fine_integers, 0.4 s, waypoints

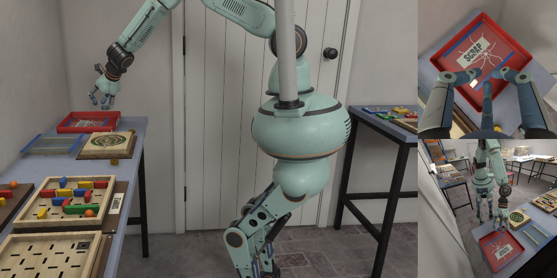R 658 168 100, 57 -14 -81, -59 -75 -29, 20, tips 0 -20 144, 15 9 144, -15 9 144. Base. Camera -327 1221 457, 41 -85 -34, -90 -44 2
65840,16816,9952,-27041,10729,-9437,2042,0,-2021,14440,1462,855,14357,-1513,875,14359,0,0,0

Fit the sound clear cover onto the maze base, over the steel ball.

60348,30853,10531,-26687,10835,-10301,3400,0,-2519,14614,2190,1242,14660,-2147,1279,14660,-7,12,0
